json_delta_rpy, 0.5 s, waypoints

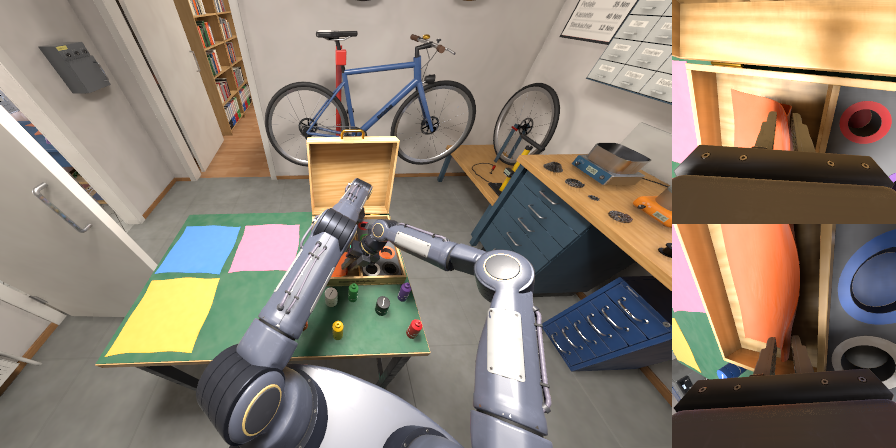R 508 151 906, -18 47 -86, 32 -80 -50, 20. L 695 231 907, 2 27 -96, 36 -90 -25, 20. Base. Head 20 45. Camera 52 29 1601, 66 24 -71, 34 -94 0

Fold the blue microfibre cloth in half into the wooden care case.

{"right": {"position": {"x": 5.8, "y": -22.0, "z": 115.7}, "rotation": {"roll": -1.7, "pitch": -0.7, "yaw": 0.3}}, "left": {"position": {"x": -18.8, "y": -4.2, "z": 115.1}, "rotation": {"roll": -8.3, "pitch": -3.6, "yaw": -0.2}}}
